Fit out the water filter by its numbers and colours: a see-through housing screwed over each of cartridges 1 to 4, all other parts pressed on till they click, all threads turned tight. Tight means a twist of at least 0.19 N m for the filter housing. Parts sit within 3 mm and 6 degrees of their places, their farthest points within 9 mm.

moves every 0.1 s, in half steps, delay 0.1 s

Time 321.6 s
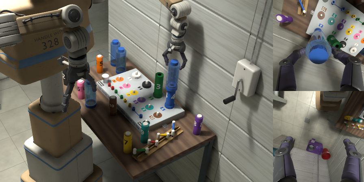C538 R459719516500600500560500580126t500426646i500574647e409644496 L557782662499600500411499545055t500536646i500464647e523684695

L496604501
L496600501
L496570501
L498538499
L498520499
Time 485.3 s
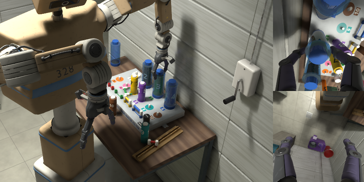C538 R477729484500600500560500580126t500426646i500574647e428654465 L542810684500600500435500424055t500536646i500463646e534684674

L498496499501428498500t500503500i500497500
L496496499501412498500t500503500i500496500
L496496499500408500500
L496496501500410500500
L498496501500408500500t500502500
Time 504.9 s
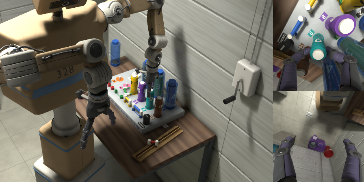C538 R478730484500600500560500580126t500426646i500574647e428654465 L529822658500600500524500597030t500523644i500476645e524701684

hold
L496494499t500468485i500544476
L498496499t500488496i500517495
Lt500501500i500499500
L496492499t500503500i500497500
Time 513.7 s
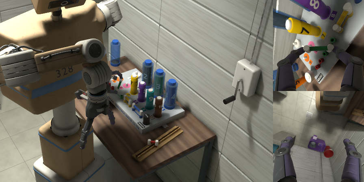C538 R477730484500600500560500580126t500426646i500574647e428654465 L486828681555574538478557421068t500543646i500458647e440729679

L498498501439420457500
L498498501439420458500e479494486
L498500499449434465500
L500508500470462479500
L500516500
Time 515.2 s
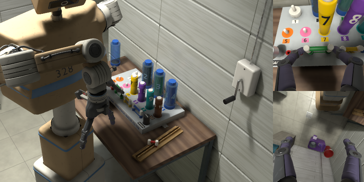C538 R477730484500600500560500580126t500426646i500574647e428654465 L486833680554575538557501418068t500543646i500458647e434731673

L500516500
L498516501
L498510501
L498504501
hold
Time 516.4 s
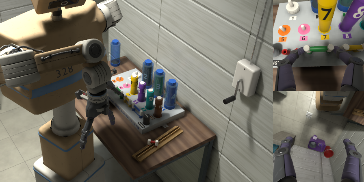C538 R477730484500600500560500580126t500426646i500574647e428654465 L486837680554575538557501418071t500545646i500457647e435734671

L489476495
L486464490i500497500
L483460487
L484464489
L489476495e494484507
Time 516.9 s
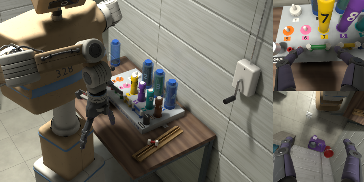C538 R477730484500600500560500580126t500426646i500574647e428654465 L483830678553576538557501418078t500548646i500453647e432729672

L496490499
hold
hold
hold
hold
L500498500498506501500t500494500i500505500e523500523
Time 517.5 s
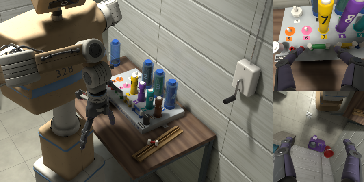C538 R477730484500600500560500580126t500426646i500574647e428654465 L482828678554575538557501418078t500548646i500453647e431727673

L501498502497512503500e548496546
L503498505496520507500i500505500e568492562
L502500507495526511500t500496500i500505500e578486565
L502500507494532515500t500496500i500505500e583480560
L502498507494534515500t500496500i500505500e587476555
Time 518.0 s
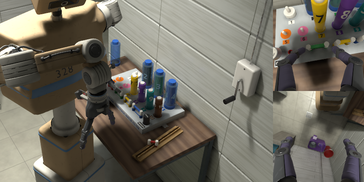C538 R477730484500600500560500580126t500426646i500574647e428654465 L483828678554580527543501410065t500541646i500459647e443726684

L503496505494536515500t500495500i500505500e585476546
L503498505493536517500t500495500i500505500
L503498505495534517500t500495500i500505500e575476531
L501498502498536516500t500495500i500505500
L503498503498536516500t500495500i500505500
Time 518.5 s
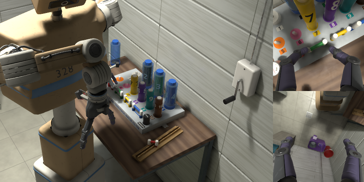C538 R477730484500600500560500580126t500426646i500574647e428654465 L484829679547588507513501401051t500534646i500466647e464720695

L503498503500536516500t500495500i500505500e577482513
L503498503500536516500t500495500i500505500e588490505
L505498504502536517500t500495500i500506500e587494499
L505498504504534518500t500495500i500505500e582492495
L503496503504534516500t500495500i500505500
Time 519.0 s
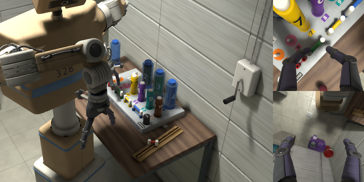C538 R477730484500600500560500580126t500426646i500574647e428654465 L485829680534594494480501402035t500526646i500474647e483716697

L503496503504536516500t500495500i500506500
L501498502506536516500t500495500i500506500e563484490
L503498503506536516500t500495500i500506500
L505498504508536515500t500495500i500506500
L501498502508536515500t500495500i500506500
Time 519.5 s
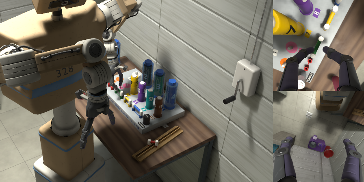C538 R477729484500600500560500580126t500426646i500574647e428654465 L486829681518598490451501413019t500518646i500482647e499713695

L502498501508536515500t500495500i500506500
L502496501511536513500t500495500i500506500
L504498501511534513500t500495500i500506500
L504498501511530511500t500495500i500506500
L502498501510528509500t500495500i500506500
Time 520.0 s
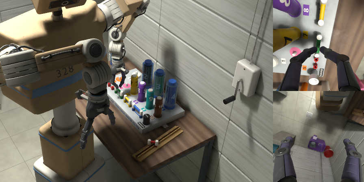C538 R477730484500600500560500580126t500426646i500574647e428654465 L487829681504600496426500433003t500510646i500490647e508709693

L500496500507522506500t500497500i500503499
L498498501505514504500t500496498i500507497
L498498499t500491496i500514493
hold
L498496499500500500500t500497499i500506498
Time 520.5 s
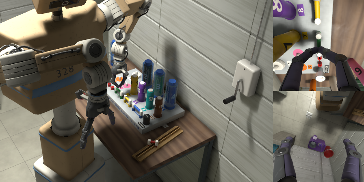C538 R477729484500600500560500580126t500426646i500574647e428654465 L487829682500600500418500443000t500506646i500495646e511708692

hold
L498500499i500505498
L496512499t500498499
L496524499
L496526499i500505498
L498520499t500497498
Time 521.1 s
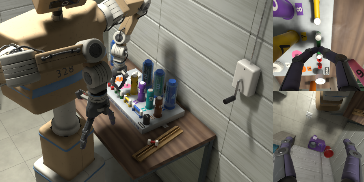C538 R477730484500600500560500580126t500426646i500574647e428654465 L487833681500600500418500443000t500507646i500494647e509710692

L498520499t500495497i500508496
L498526499
L498526499t500496499
L498520499t500496500i500511497
L499508502
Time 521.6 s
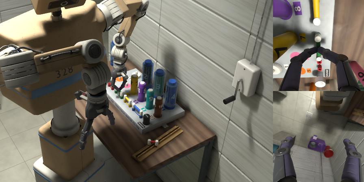C538 R477730483500600500560500580126t500426646i500574647e428654465 L487835681500600501417501444000t500505643i500492646e508713692

L499494502
L500494500
hold
hold
hold
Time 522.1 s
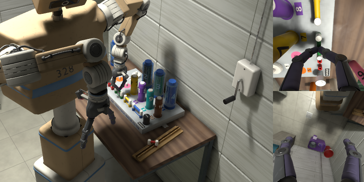C538 R477729484500600500560500580126t500426646i500574647e428654465 L487834682500600500418500443000t500506645i500494647e508712692

L496502499t500497498i500508496
L498506499t500503500i500500498
L498508499t500509500i500492499
L498510499t500511501i500490500
L498512499t500512502i500489501
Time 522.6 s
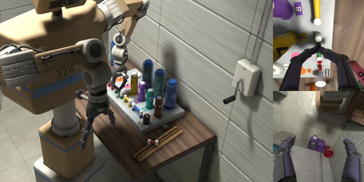C538 R477730484500600500560500580126t500426646i500574647e428654465 L487834681500600500418500443002t500510644i500491645e508712692

L496510501t500508501i500493501
Lt500503501i500497501
L498498499t500499500i500500501
Li500501500
hold
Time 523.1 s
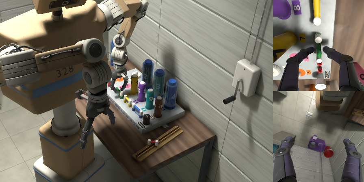C538 R477729484500600500560500580126t500426646i500574647e428654465 L487836682500600500418500443019t500519646i500482647e507714692

Lt500495500i500506500
hold
Lt500495500i500506500
Lt500500499i500506500
Lt500501500i500503500
L498498499t500494498i500508496
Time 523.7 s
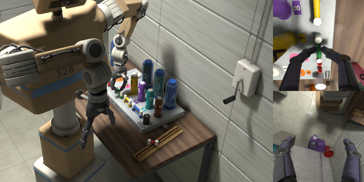C538 R477729484500600500560500580126t500426646i500574647e428654465 L487836682500600500418500443009t500515646i500489648e507714692

Lt500488496i500514493
Lt500485494i500519490
hold
L498494499
L498492499
L498492499
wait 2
Lt500493497i500510496
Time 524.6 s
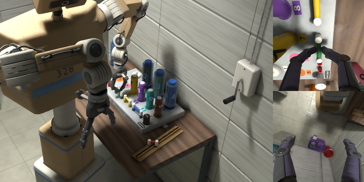C538 R477729484500600500560500580126t500426646i500574647e428654465 L487836681500600500418500443006t500513646i500490647e507714692

Lt500499500i500501500
L499484498t500502500i500498500
L500472494500502500500t500504500i500496500
L505460481500516500500t500510499i500489499
L513458468500532500500t500510500i500488500
L520464456500540500500
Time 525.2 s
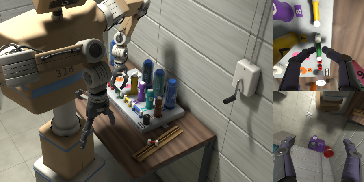C538 R477730484500600500560500580126t500426646i500574647e428654465 L488832680500600500415500447016t500518646i500485647e510710691

L525474445500542500500i500495500
L527484439500542500500
L529490438500542500500
L529496438499540502500
L529498438500542500500
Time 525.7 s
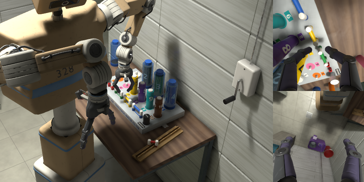C538 R477730484500600500560500580126t500426646i500574647e428654465 L495826666500600501402500480032t500525646i500476647e515707689

L529500439500540500500
L527500439500540500500
L528502437500540500500
L529502438500540500500
L529502438500540500500
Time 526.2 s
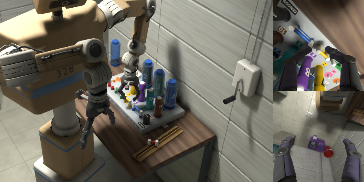C538 R477729484500600500560500580126t500426646i500574647e428654465 L503827650500600500401500517033t500525646i500475647e516713687

L529500438500540500500
L529500439499542502500
L529502439501542502500
L527502439502540501500
L529502438500540500500e518548451
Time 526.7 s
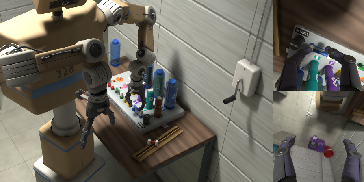C538 R477729484500600500560500580126t500426646i500574647e428654465 L511828634500600500414500551033t500525646i500475647e517724681

L527500439500540500500e522540450
L529502438500542500500
L528502437500542500500
L528502437500542500500
L527500439500540500500
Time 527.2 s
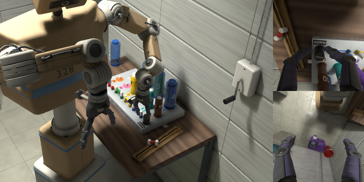C538 R477729484500600500560500580126t500426646i500574647e428654465 L519829618500600500438500579033t500525646i500475647e521735668

L529502438500540500500
L529502439500540500500
L529504438501540498500
L528508437501540498500
L526512443500540500500
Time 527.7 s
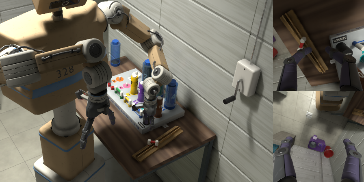C538 R477729484500600500560500580126t500426646i500574647e428654465 L527830602500600500470500596033t500525646i500475647e526741653

L524518449500542500500
L519520460500540500500
L511520474501534498500
L504516486499526498500
L499508496498514499500
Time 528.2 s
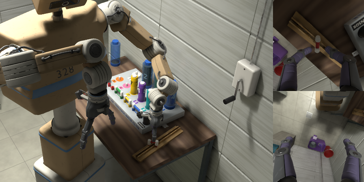C538 R477730484500600500560500580126t500426646i500574647e428654465 L533835590500600500505500600033t500525646i500475647e528744640

L498502501500506500500
hold
hold
L496510501t500495500i500505500
L495524503500502500500
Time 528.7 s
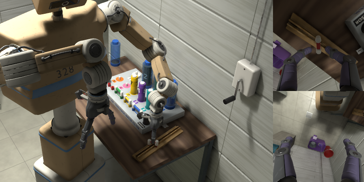C538 R477729484500600500560500580126t500426646i500574647e428654465 L533837590500600500512500599033t500525646i500475647e528744639

L495530503t500495500i500505500
L497526503t500495500i500505500
L496516501t500495500i500505500
Lt500495500i500505500
Lt500495500i500506500
